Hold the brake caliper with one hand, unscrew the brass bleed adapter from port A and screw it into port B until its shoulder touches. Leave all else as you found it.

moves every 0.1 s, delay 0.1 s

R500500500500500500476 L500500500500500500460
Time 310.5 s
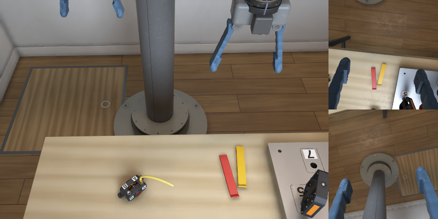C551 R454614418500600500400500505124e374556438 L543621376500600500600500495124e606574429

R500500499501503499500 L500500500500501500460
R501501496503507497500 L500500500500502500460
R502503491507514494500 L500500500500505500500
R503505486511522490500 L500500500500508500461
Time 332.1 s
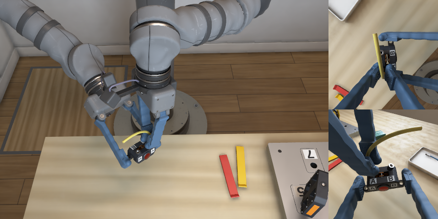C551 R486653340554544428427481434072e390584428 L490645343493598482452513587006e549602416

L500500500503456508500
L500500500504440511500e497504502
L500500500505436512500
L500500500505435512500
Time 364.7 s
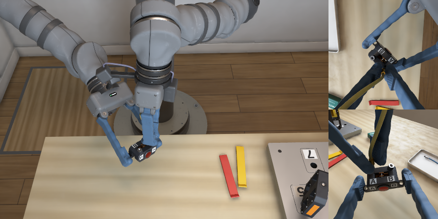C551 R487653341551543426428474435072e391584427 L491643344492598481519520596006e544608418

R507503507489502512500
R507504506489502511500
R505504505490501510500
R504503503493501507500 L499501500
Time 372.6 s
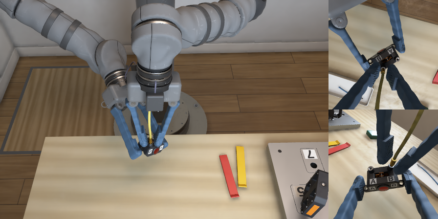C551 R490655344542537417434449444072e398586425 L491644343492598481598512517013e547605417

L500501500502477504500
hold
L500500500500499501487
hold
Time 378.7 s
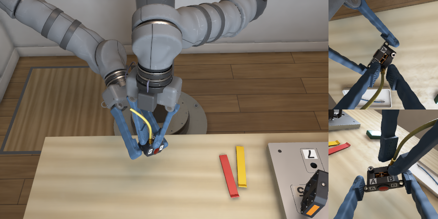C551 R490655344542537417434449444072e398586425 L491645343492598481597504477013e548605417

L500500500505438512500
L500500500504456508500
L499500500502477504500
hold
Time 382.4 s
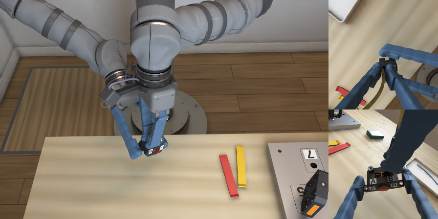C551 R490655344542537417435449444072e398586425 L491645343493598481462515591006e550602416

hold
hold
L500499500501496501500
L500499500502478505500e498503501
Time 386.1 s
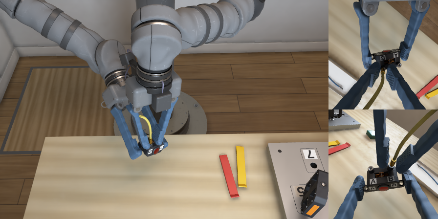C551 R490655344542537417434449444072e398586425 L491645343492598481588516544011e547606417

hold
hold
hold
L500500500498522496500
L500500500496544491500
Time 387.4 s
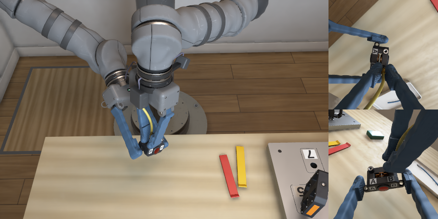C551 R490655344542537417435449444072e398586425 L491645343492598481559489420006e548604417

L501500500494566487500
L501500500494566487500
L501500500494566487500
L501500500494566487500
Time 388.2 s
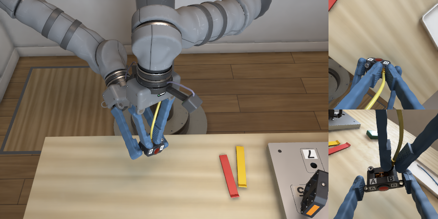C551 R490655343542537417435449444072e398586425 L491645343492598481417483448006e550603416

L500500500494566487500
L501499500495566487500
L501499499495566487500
L500499499495566487500
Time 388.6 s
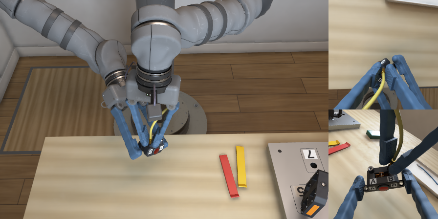C551 R490655344542537417435449444072e398586425 L491645343492598481403497524006e550602416

L500500500494566488500
L500500500495563488510
L500500500496544492507
L500500500498523496500
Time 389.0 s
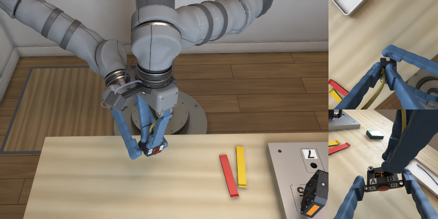C551 R490655344542537417435449444072e398586425 L491645343492598481449512585006e551602416

L500500500499507499500
hold
hold
L500500500500496501500
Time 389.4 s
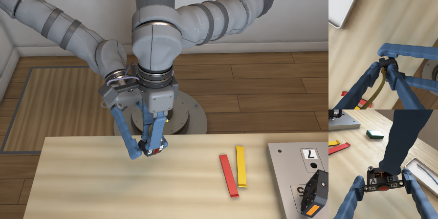C551 R490655344542537417434449444072e398587425 L491645343492598481468516593013e551602416

L500500500502478504500
L500500500504457508500e497503501
L500500500505441512500
L500500500505435513500
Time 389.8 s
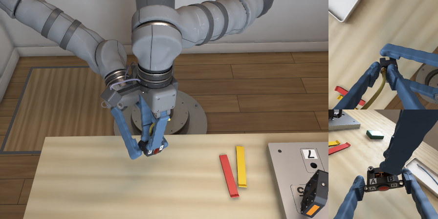C551 R490655344542537417434449444072e398586425 L491645343492598481448512585013e551602416

L500499500505434513500
L500499500505434513500
L499500500506434513500
L500500500506434513500
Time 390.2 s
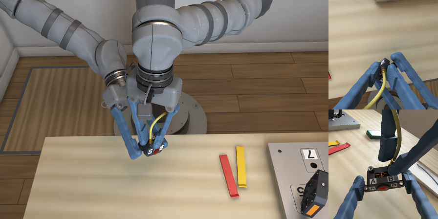C551 R490655344542537417434449444072e398586425 L491645343492598481403496523013e550603416

L500500500506434513500
L500500500505434512500
L500500500505434512500
L500500500506434513500
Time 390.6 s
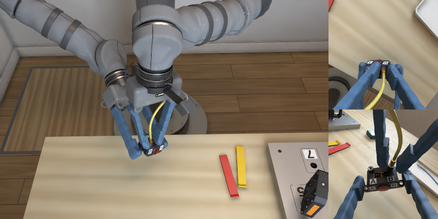C551 R490655344542537417434449444072e398586425 L491645343492598481417482447013e550603416

L500500501506434513500
L500500501505434513500e497504502
L499500500505434513500
L499500500505434513500
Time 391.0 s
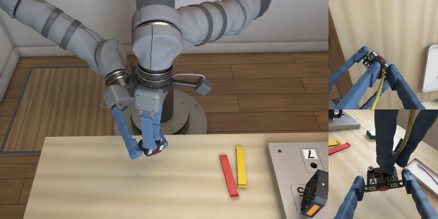C551 R490655344542537417434449444072e398586425 L491645343492598481483480404013e549603416

L500500500506434513500
L500500500506434513500
L500500500506434513500
L500500500505434513500
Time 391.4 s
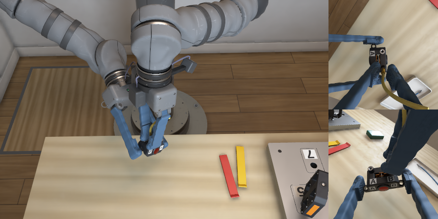C551 R490655344542537417434449444072e398586425 L491645343492598481560489420013e548604417

L500500500505434513500
L500500500505434513500
L500500500506434513500
L500500500505437512500
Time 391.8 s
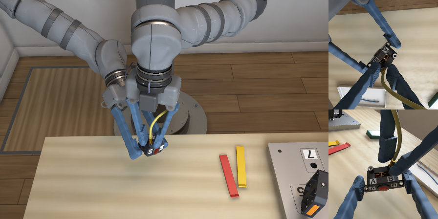C551 R490655344542537417434449444072e398586425 L491645343492598481599506487013e548605417

L500500500504456509500
L500500500502477505500
hold
L500500500500499500487
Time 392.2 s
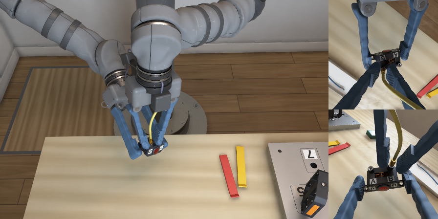C551 R490655344542537417434449444072e398586425 L491645343492598481589516544013e547606417

hold
hold
hold
hold
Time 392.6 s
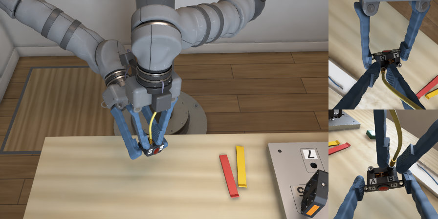C551 R490655344542537417434449444072e398586425 L491645343492598481588516545008e547606417

hold
hold
hold
L500500500498522496500
L500500500496544491500
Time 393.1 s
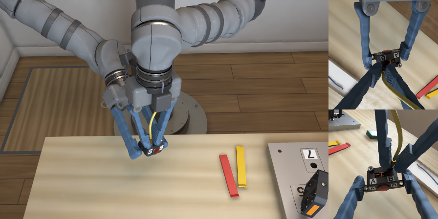C551 R490655344542537417434449444072e398586425 L491645343492598481588516544006e547606417

L500500500495561488500
L500500500494565487500
L500500500495565487500
L501500500494566487500
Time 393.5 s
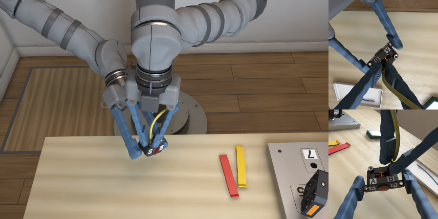C551 R490655344542537417434449444072e398587425 L490645343492598481597503476006e548605417

L501500500495566487500
L501500500495566487500
L501500500495566487500
L500500500494566487500
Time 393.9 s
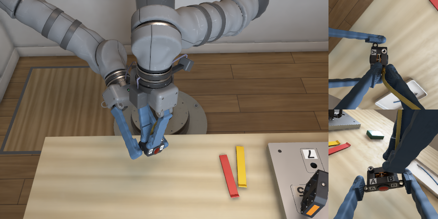C551 R490655344542537417435449444072e398586425 L491645343492598481550488414006e548604416

L501500500494566487500
L501500500494566487500
L500500500495566487500
L500500500495566487500
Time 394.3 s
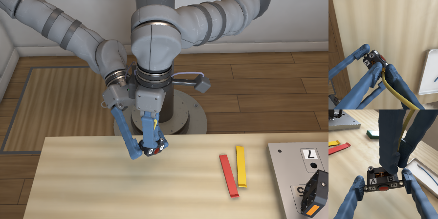C551 R490655344542537417435449444072e398586425 L491645343492598481472480406006e549603416

L500500500494566487500
L500500500494566488500
L501500500494566488500
L501500499495566487500
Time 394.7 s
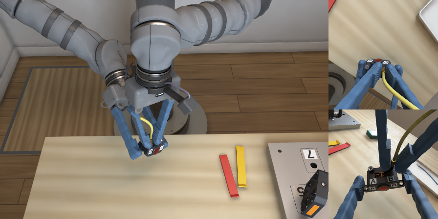C551 R490655344542537417435449444072e398586425 L491645343492598481412484456006e550602416

L501500499494566487500
L500500500494566487500
L500500500494566488500
L500500500495566487500e500502501
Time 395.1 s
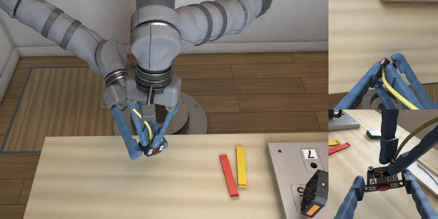C551 R490655343542537417435449444072e398586425 L491645343492598481406499533006e550602416

L500500500495566487500
L500500500495563488510
L500500500496544492507
L500500500498523496500
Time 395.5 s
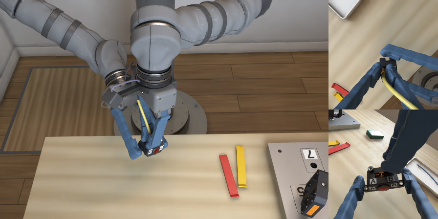C551 R490655344542537417434449444072e398586425 L491645343492598481457514589006e550602416

L500500500
L500500500500498501500
L500499500502478504500
L500500500503457508500
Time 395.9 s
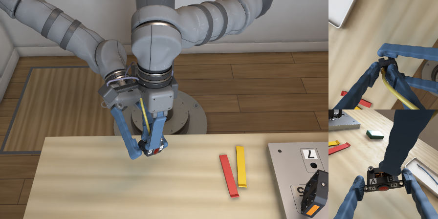C551 R490655344542537417434449444072e398586425 L491645343492598481466515593013e550602416

L500500500505441511500
L500500500505435513500
L500500500505434513500
L500500500505434513500
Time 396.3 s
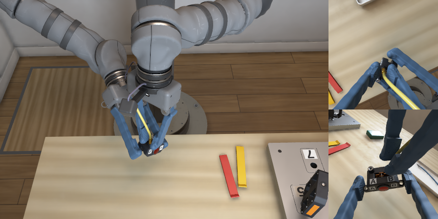C551 R490655344542537417434449444072e398586425 L491645343492598481414503551013e550602416

L500500500506434513500
L500499500506434513500
L500500500506434513500
L500500500505434513500e497504501
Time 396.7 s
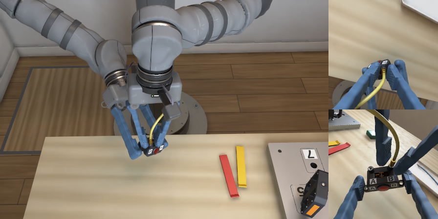C551 R490655344542537417434449444072e398586425 L491645343492598481404487474013e550602416

L500500500505434513500
L499500500505434513500
L499500500506434513500
L499500501506434513500
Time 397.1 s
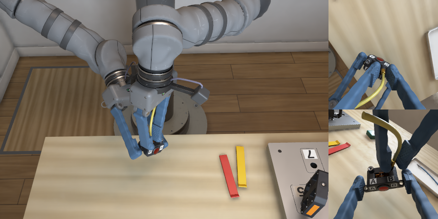C551 R490655344542537417434449444072e398586425 L491645343491598481455479413013e549604416

L500500501506434513500
L500500501506434513500
L500500500506434513500
L500500500506434513500
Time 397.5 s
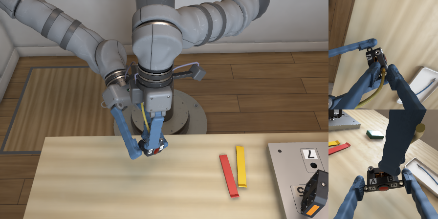C551 R490655344542537417434449444072e398586425 L491645343491598481533485407013e549604417

L500500500505434512500
L501500500505434512500
L500499500505434513500
L500500499506434513500
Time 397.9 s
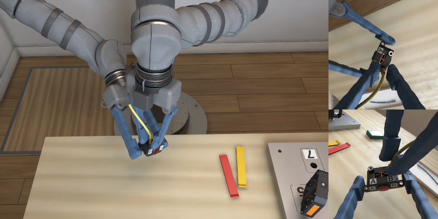C551 R490655344542537417434449444072e398586425 L491645343492598480591499458013e548605417

L500500500506434513500
L500500500506437512500e494504502
L500500500503456509500
L500500500502477505500
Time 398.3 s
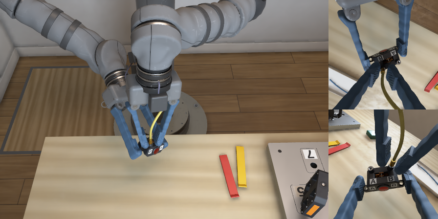C551 R490655344542537417434449444072e398586425 L491645343492598481593514534013e547605417

hold
L500500500500499500487
hold
L500500500
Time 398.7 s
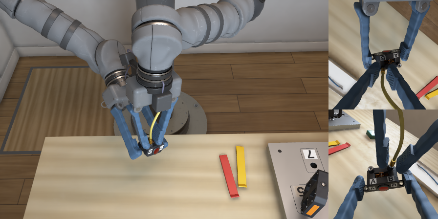C551 R490655344542537417434449444072e398586425 L491645343492598481588516545013e547606417

hold
hold
hold
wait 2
L500500500498522496500
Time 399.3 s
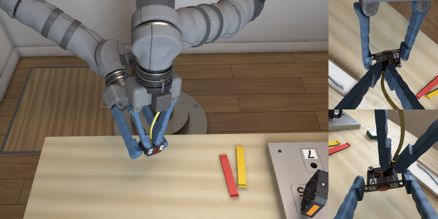C551 R490655344542537417434449444072e398586425 L491645343492598481588516544006e547606417

L500500500496544491500
L500500500495561488500
L500500500495565487500
L500500500495565487500
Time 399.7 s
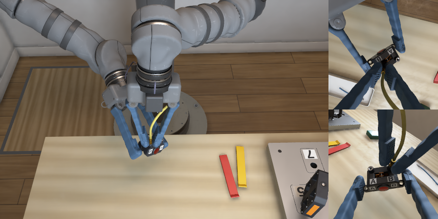C551 R490655344542537417435449444072e398587425 L491645343492598481600507496006e547606417

L501499500494566487500
L501499500494566487500
L501499500494566487500
L500500500494566487500
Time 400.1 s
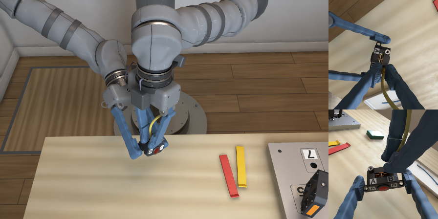C551 R490655344542537417435449444072e398586425 L491645343492598481567491426006e548605417

L500500500494566487500
L500500500495566487500
L500500500495566487500
L500500500494566487500
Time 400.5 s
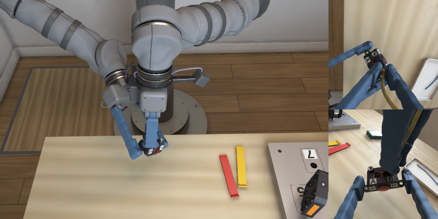C551 R490655344542537417435449444072e398587425 L491645343492598481492480402006e549604416

L500500500494566487500
L501500500494566487500
L500500500494566487500
L500500500494566487500
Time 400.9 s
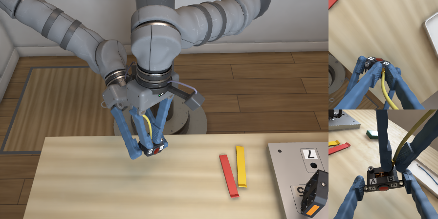C551 R490655344542537417435449444072e398587425 L491645343492598481423482439006e549603416

L500499500494566487500
L500499500495566487500
L500499500495566488500
L500500500495566488500
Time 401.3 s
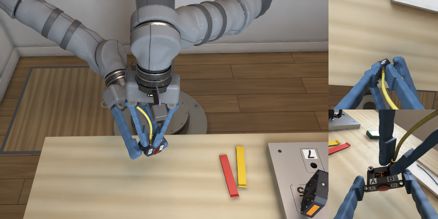C551 R490655344542537417434449444072e398587425 L491645343492598481401495514006e550602416

L500500500494566488500
L501500500494566487500
L500500500495563488510
L500500500496544491507
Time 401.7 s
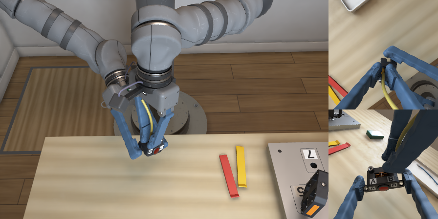C551 R490655344542537417434449444072e398586425 L491645343492598481441511580006e551602416

L500500500498523496500
hold
hold
hold
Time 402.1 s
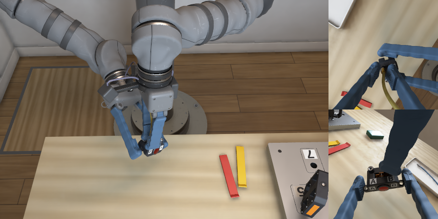C551 R490655344542537417434449444072e398587425 L491645343492598481468516593013e551602416

L500500500500496500500
L500500500502478504500
L500499500504456508500
L500499500505440512500e497503501
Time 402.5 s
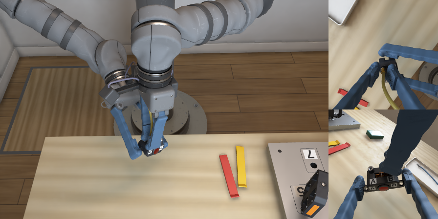C551 R490655344542537417434449444072e398586425 L491645343492598481455514588013e551602416

L500500500505434513500
L500501500505433513500
L500500500505433513500
L500500500506433513500
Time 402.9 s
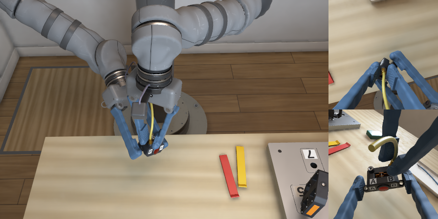C551 R490655344542537417434449444072e398586425 L491645343492598481405498531013e550603416

L500500500506433513500
L500500500506433513500
L500499500505433513500
L500500500505433513500
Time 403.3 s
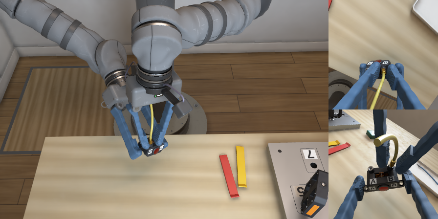C551 R490655344542537417434449444072e398586425 L491645343492598481413484453013e550603416

L500500500505433513500
L500500500506433513500
L499500500506433513500
L500500500506433513500
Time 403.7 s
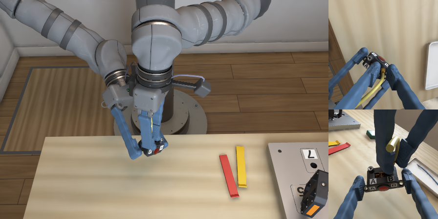C551 R490655344542537417434449444072e398586425 L491645343492598481477479405013e550603416

L500500500505433513500
L500500501505433513500e497505502
L500500500505433513500
L500500500505434513500
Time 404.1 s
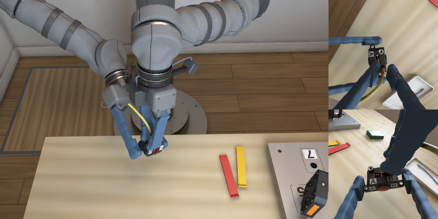C551 R490655344542537417434449444072e398587425 L491645343492598481556488418013e549604416

L500500499505433513500
L500500500506433514500
L500500501506433514500
L500500500506433513500
